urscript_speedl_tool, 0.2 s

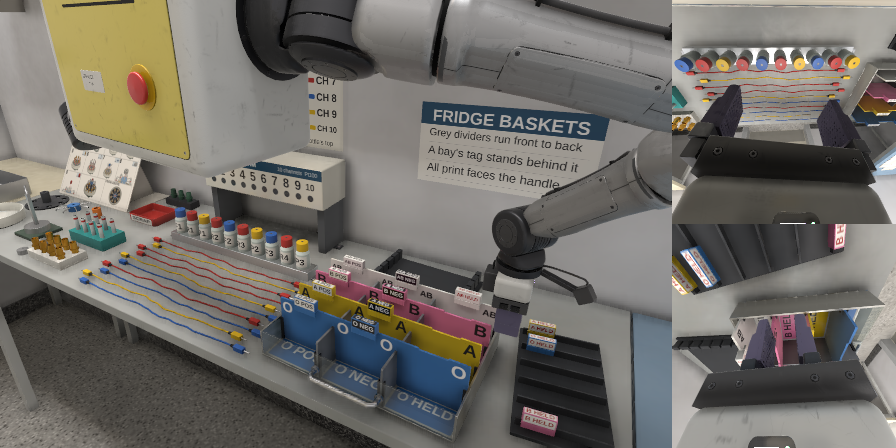R 287 466 617, 0 100 0, -46 0 -89, 27. L -258 298 1139, 8 100 1, 75 -6 -65, 94. Base. Camera 609, -1 41 91, 100 1 0

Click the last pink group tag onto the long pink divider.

speedl(in_tool([0.155, 0.173, 0.054, 0.00, -0.01, -0.13]), a=5) # right
rq_move(181) # right
speedl(in_tool([0.000, 0.000, 0.000, 0.00, 0.00, 0.00]), a=5) # left
rq_move(0) # left
set_base([0.000, 0.000, 0.00])
